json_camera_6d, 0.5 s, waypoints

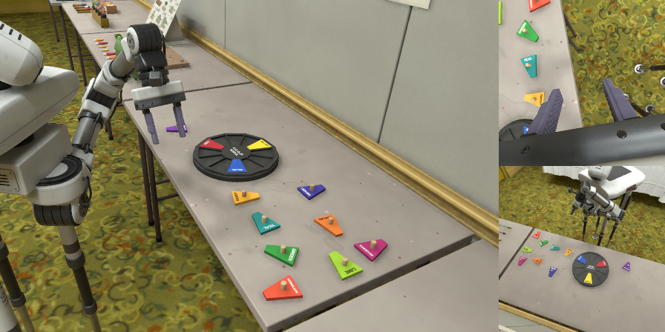R -192 -72 925, 19 95 23, -86 28 -42, 56. Base. Camera 715, 4 -85 -53
{"arm": {"position": [-0.192, -0.072, 0.925], "rotation": [0.465, 0.123, -0.877, -0.865, 0.277, -0.419], "gripper": 0.056}, "base": [0.000, 0.000, 0.000]}

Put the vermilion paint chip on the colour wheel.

{"arm": {"position": [-0.034, 0.010, 0.826], "rotation": [0.656, 0.066, -0.752, -0.716, 0.370, -0.592], "gripper": 0.031}, "base": [0.000, 0.000, 0.000]}
